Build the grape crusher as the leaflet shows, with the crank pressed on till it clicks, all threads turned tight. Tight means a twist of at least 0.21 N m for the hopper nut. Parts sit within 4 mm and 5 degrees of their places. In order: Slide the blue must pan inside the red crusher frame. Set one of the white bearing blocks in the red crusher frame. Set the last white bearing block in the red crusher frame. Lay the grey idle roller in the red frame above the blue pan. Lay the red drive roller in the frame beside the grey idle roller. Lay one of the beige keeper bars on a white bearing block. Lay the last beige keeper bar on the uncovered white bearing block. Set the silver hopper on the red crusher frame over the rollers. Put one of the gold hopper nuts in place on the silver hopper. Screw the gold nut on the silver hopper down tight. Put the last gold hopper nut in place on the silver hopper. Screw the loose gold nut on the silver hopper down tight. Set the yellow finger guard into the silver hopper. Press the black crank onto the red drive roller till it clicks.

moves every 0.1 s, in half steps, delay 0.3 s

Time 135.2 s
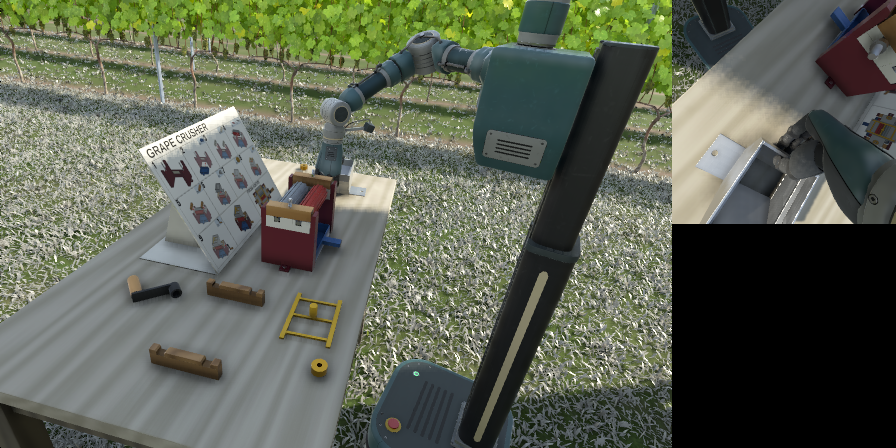C529 R511622541508583555488556418002t515537624i521552626m504553626r487553622l473552609e570526564

hold
Ri499481492
hold
hold
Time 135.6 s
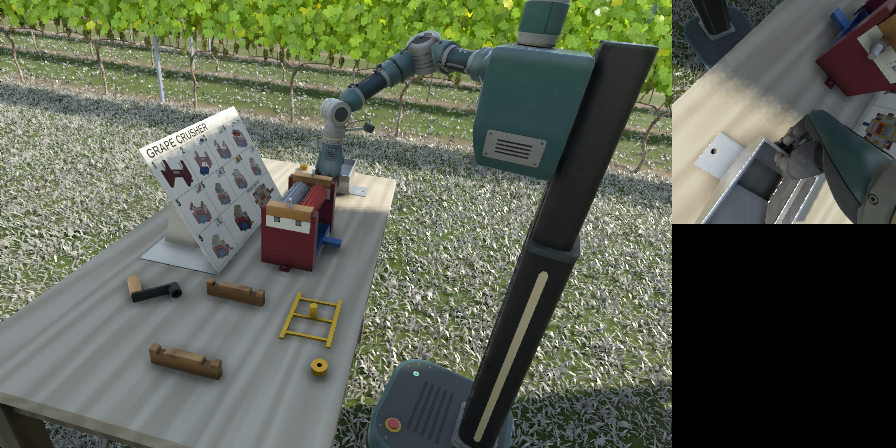C529 R511623541508583555488555417000t516539623i523552626m505552625r488552621l473550609e570526564

hold
hold
R500494498
hold
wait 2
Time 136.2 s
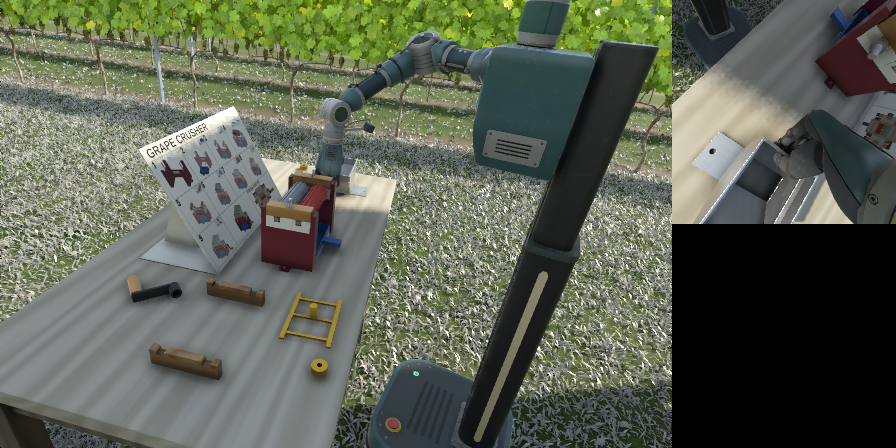C529 R511623541508583555488555417000t517539623i522552626m505552625r488552621l473550609e570526564

R496470493502496500500
R493440485502492500500
R482420471502482500500t501522491i497481491r500498499
R471414457502474500500e480458484
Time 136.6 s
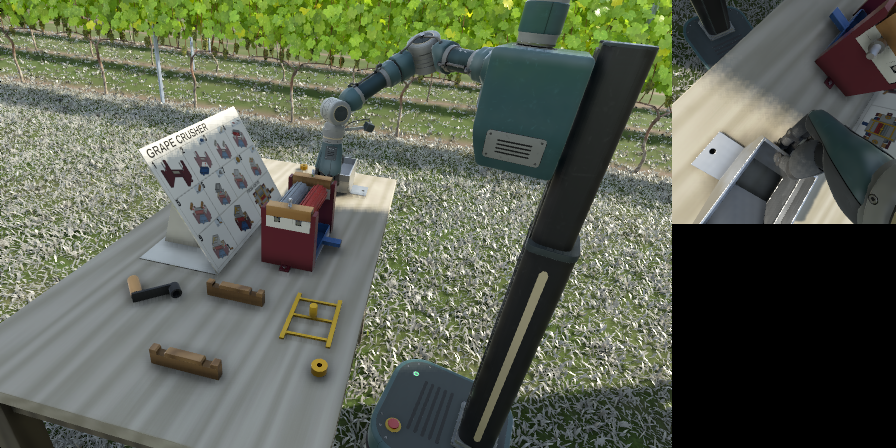C529 R510622541508583555488555417000t517539623i522552626m505552625r488552621l473550609e570525564

R461412449500466500500e470456475
R460414445500464500500
R462420445500464500500
R464424442500464502500
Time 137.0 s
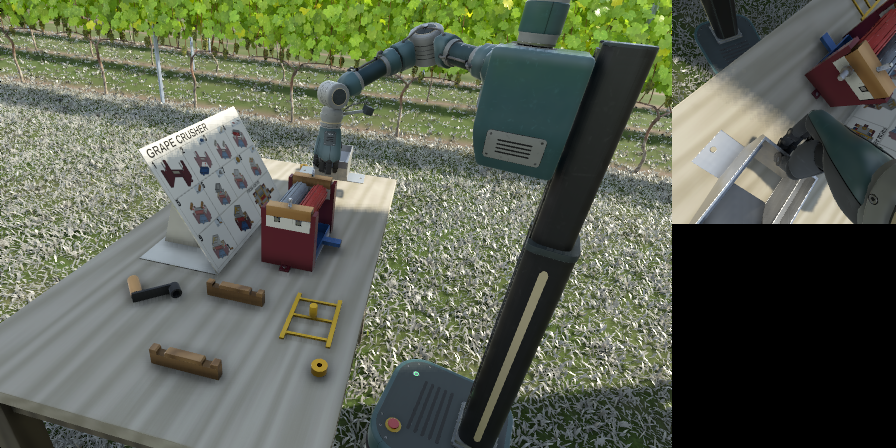C529 R505605535499584555501555416000t516539623i521552626m505552625r488552621l473550609e567516561

R467434437500464502500
R469448431500464502500e462478463
R474464424500464500500e459484459
R480478420502464500500e459490457
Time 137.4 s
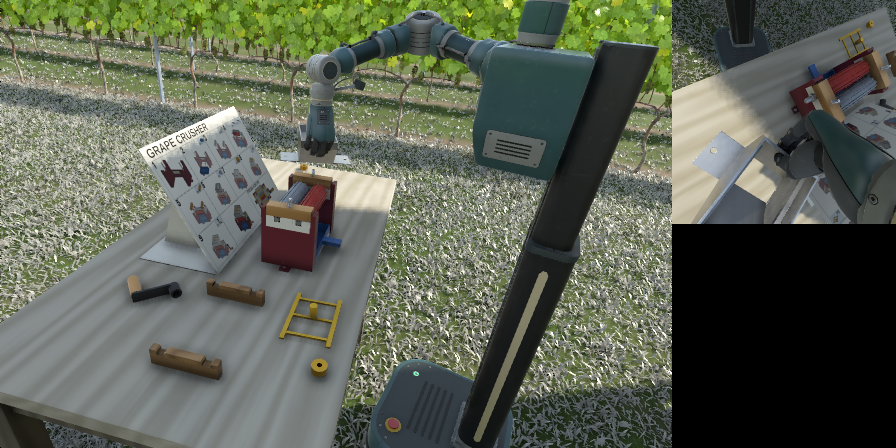C529 R496589523484584552523554419000t516539623i521552626m505552625r488552621l473550609e561511556

R488488423502464502500e464498463
R493488426500462502500e468500466
R498488431500462502500e473500469
R499486437500464502500e476498470
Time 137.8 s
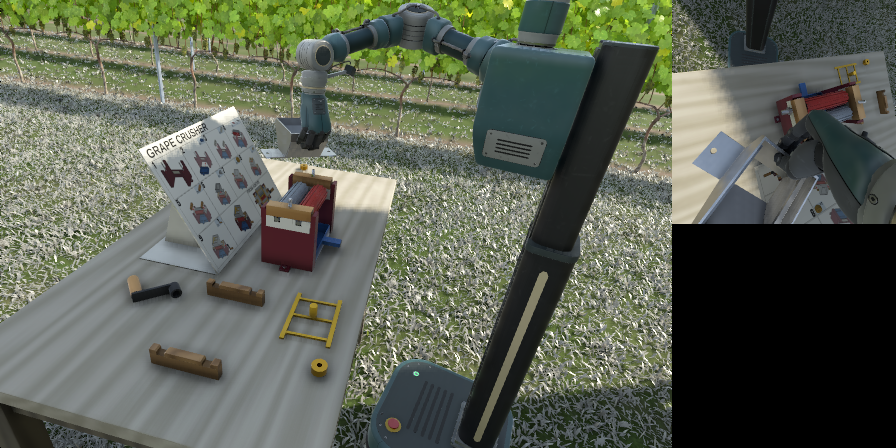C529 R491583507472585545544553428000t516539623i521552626m505552625r488552621l473550609e553509547

R502482442500464502500e480496473
R505480446500464500500t501521491i499480491m500494497e483498477
R508480447500464500500e485494477
R508480449500464500500e487492478
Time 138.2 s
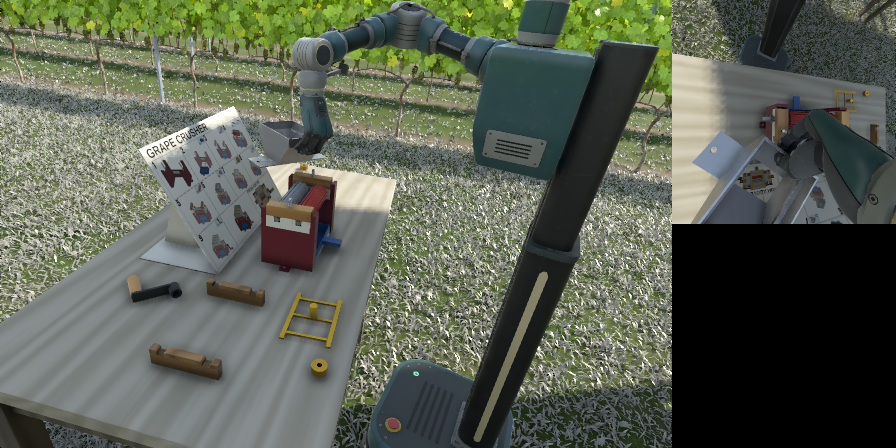C529 R490581493460585535562553442000t516539623i521552626m505552625r488552621l473550609e548508541

R512480451500464502500e488494480
R518478449498464502500e490494484
R526478448498464500500e493492485
R532478448500464500500e492490483
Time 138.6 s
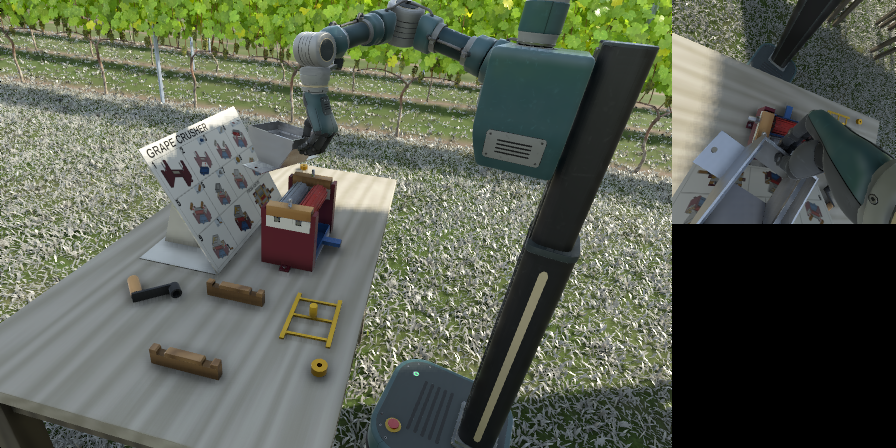C529 R491577482453585522576552460000t515539623i520552626m504552625r488551621l473550609e545507537

R545480452500468502500i499479490r500499500e498488490
R554482456500472502500e501486494
R554492464500478500500e502490498
R545502470500482500500e500496498
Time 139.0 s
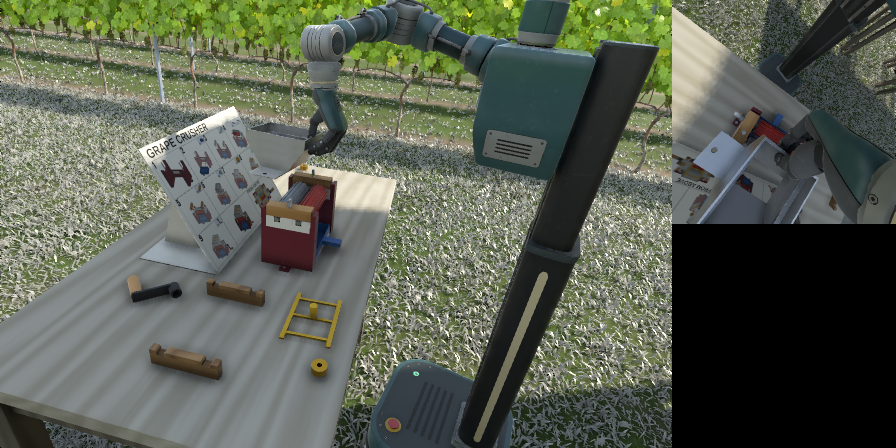C529 R496573471449586508584552481000t515539623i520552626m504552625r488551621l473550609e543505534

R525514483i497480490r501497499l500499500e498506498
R509520492e496512501
R502514498e498508502
R502504498e500502502
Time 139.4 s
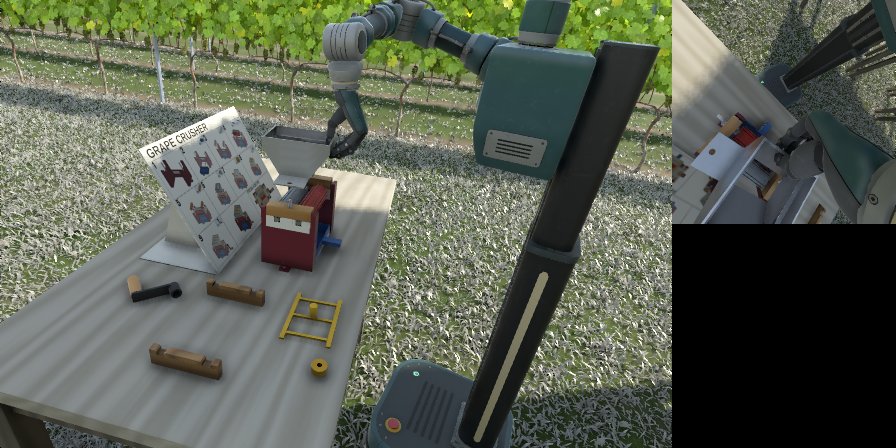C529 R506573464449586500586551495000t516539623i522552626m504552625r487552621l473550609e543504533

Re503498504
hold
hold
hold
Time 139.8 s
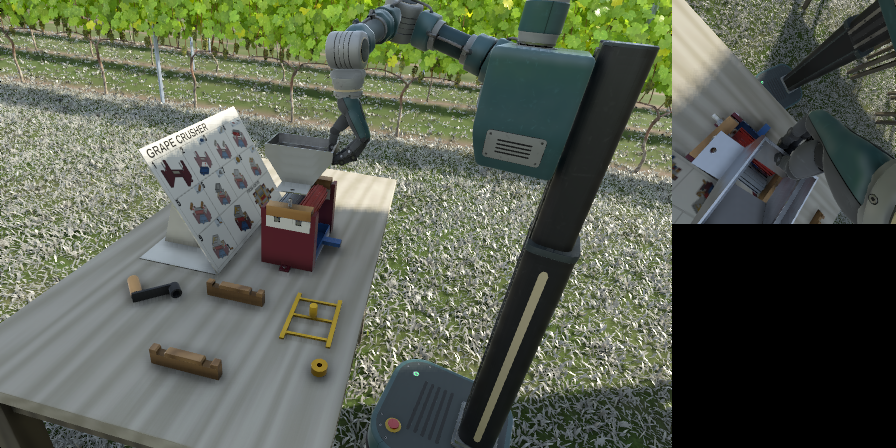C529 R507575463449586500586551494000t516539623i521552626m504552625r488551621l473549609e543505533

hold
hold
hold
R502500500
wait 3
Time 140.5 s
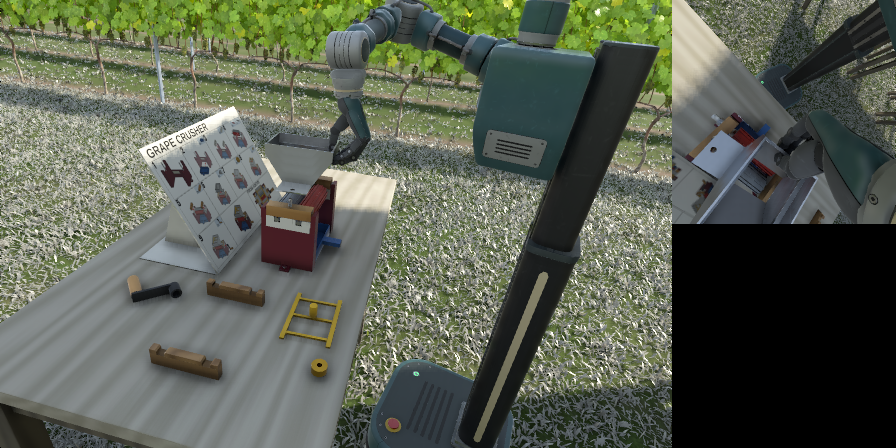C529 R507575463449586500586551494000t516539623i521552626m504552625r488551621l473549609e543505533

R504500499500502502500
R504502501505506503500
R506504501507510503500
R506502501504510501500
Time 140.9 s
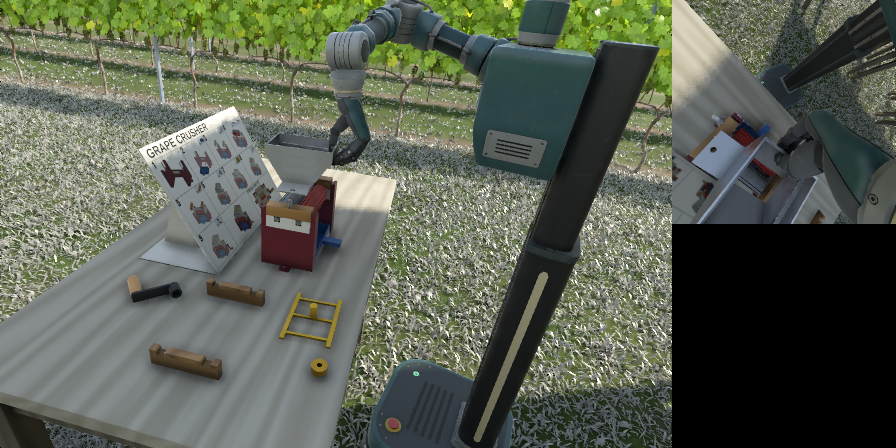C529 R507576464449586500586551494000t516539623i521552626m504552625r488551621l473549609e543505533

R504500499502506502500
hold
hold
hold
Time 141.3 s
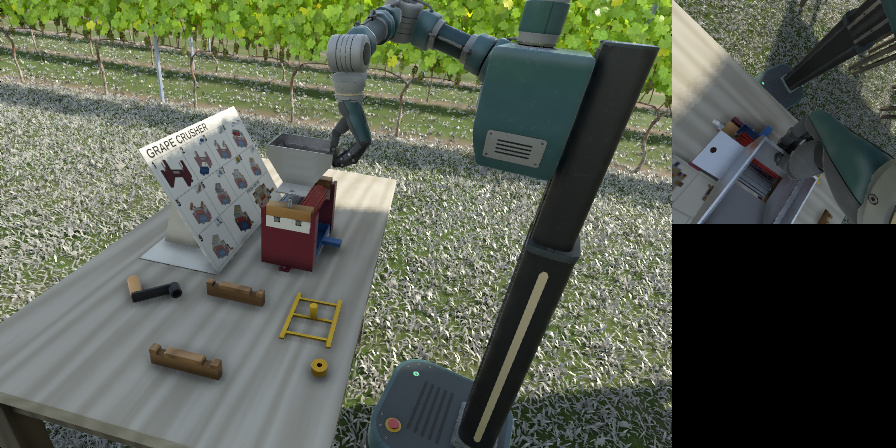C529 R507577465449586506585551490000t516539623i521552626m504552625r488551621l473549609e543505532

hold
R504500497500500500500
R505502497502502498500t501520492i498479490
R507506496502502498500
R505508497
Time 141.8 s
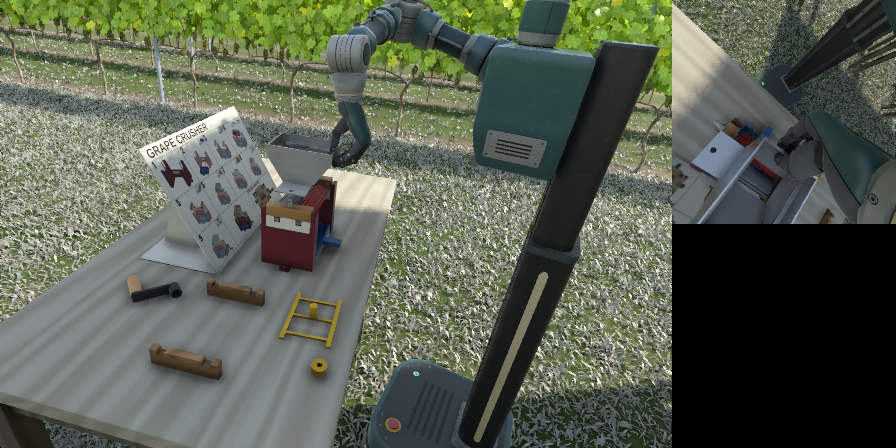C529 R507577465449586507585552490000t516539623i521552626m504552625r488551621l473549609e542505532

R504508499
R502508500
R502506498
R500504498
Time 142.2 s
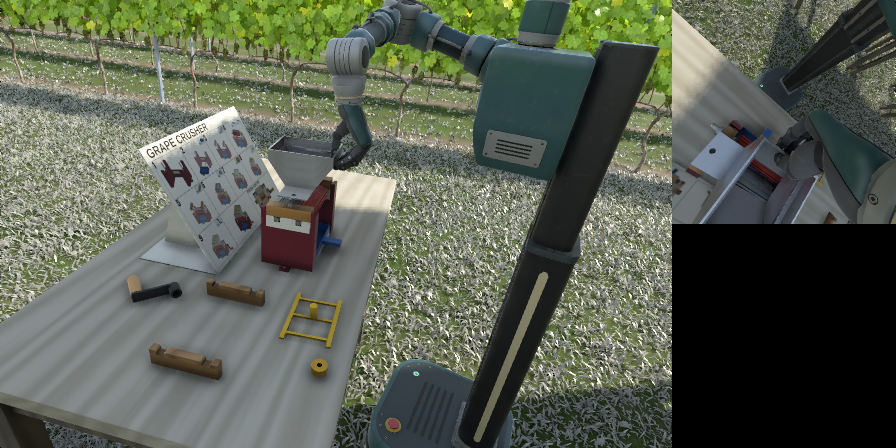C529 R508579464451587507586550490000t516539623i522552626m504552625r488551621l473549609e542506531

R500502498
R500502498
R498502498
R498502498
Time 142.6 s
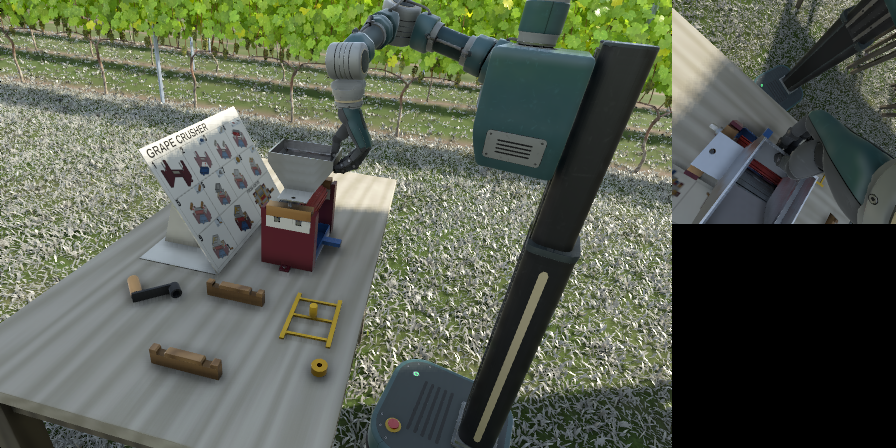C529 R508580465451587507586550490000t516539623i522552626m504552625r488551621l473549609e542507531

R498502498
R500506498
R502508498
R504508497
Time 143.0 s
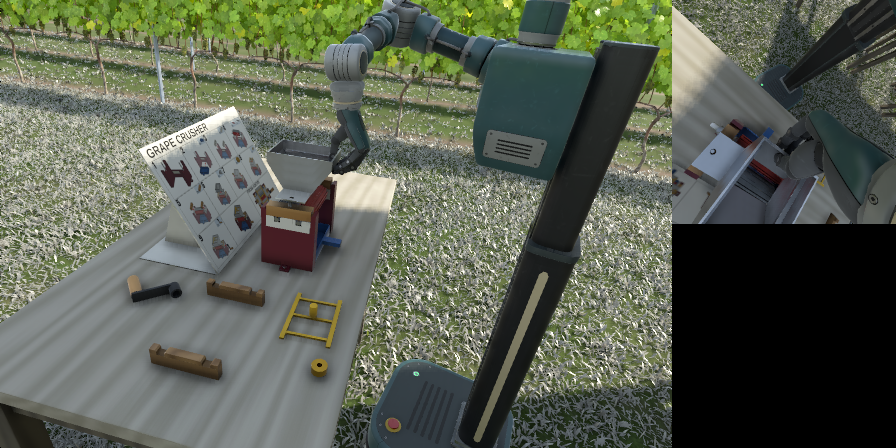C529 R507581465451587507586550490000t516539623i522552626m504551625r488551621l473549609e541507531

R504506499
R502508500e500500500
R502508498e500498500
hold
